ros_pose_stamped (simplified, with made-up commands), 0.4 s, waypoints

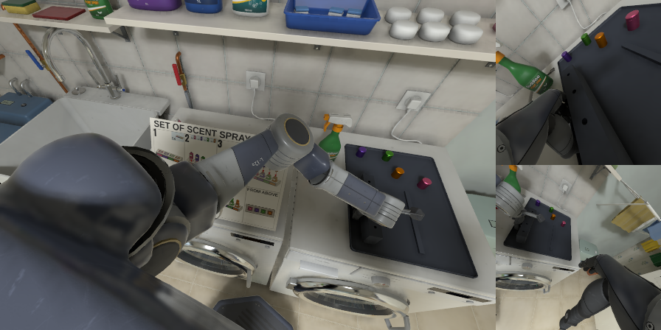R 344 -343 254, 0 0 -100, 100 0 0, 96, tips 15 -12 123, 21 106 124, 4 106 125, -13 107 122, -28 104 102. L 581 -19 2, 0 0 -100, -89 -45 0, 12, tips 18 -27 106, 17 -66 108, 6 -43 74, -10 -40 66, -21 -39 60. Base. Head 39 52. Camera 92 45 676, 48 39 -79, 63 -78 0
right_pose: {position: {x: 0.3442, y: -0.3431, z: 0.2545}, orientation: {x: -0.707, y: -0.707, z: 0.000, w: 0.001}}
right_gripper: {position: 0.0960}
right_thumb: {thumb_x: 0.0150, thumb_y: -0.0121, thumb_z: 0.1231}
right_index: {index_x: 0.0211, index_y: 0.1057, index_z: 0.1242}
right_middle: {middle_x: 0.0040, middle_y: 0.1063, middle_z: 0.1253}
right_ring: {ring_x: -0.0125, ring_y: 0.1067, ring_z: 0.1216}
right_little: {little_x: -0.0281, little_y: 0.1044, little_z: 0.1022}
left_pose: {position: {x: 0.5815, y: -0.0186, z: 0.0017}, orientation: {x: -0.852, y: 0.523, z: 0.000, w: 0.000}}
left_gripper: {position: 0.0125}
left_thumb: {thumb_x: 0.0175, thumb_y: -0.0274, thumb_z: 0.1062}
left_index: {index_x: 0.0173, index_y: -0.0664, index_z: 0.1076}
left_middle: {middle_x: 0.0065, middle_y: -0.0433, middle_z: 0.0744}
left_ring: {ring_x: -0.0097, ring_y: -0.0400, ring_z: 0.0663}
left_little: {little_x: -0.0213, little_y: -0.0389, little_z: 0.0597}
base: {forward: 0.0000, left: 0.0000, turn_left: 0.000}
head: {pan: 0.681, tilt: 0.906}

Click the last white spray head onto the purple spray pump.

right_pose: {position: {x: 0.3442, y: -0.3432, z: 0.2545}, orientation: {x: -0.707, y: -0.707, z: 0.000, w: 0.002}}
right_thumb: {thumb_x: 0.0149, thumb_y: -0.0120, thumb_z: 0.1231}
left_pose: {position: {x: 0.5816, y: -0.0185, z: 0.0018}, orientation: {x: -0.853, y: 0.523, z: 0.000, w: 0.000}}
left_gripper: {position: 0.0032}
left_thumb: {thumb_x: 0.0175, thumb_y: -0.0323, thumb_z: 0.1062}
left_index: {index_x: 0.0181, index_y: -0.0574, index_z: 0.1077}
left_middle: {middle_x: 0.0057, middle_y: -0.0434, middle_z: 0.0744}
left_ring: {ring_x: -0.0097, ring_y: -0.0400, ring_z: 0.0664}
left_little: {little_x: -0.0210, little_y: -0.0390, little_z: 0.0595}
base: {forward: -0.0001, left: 0.0001, turn_left: 0.000}
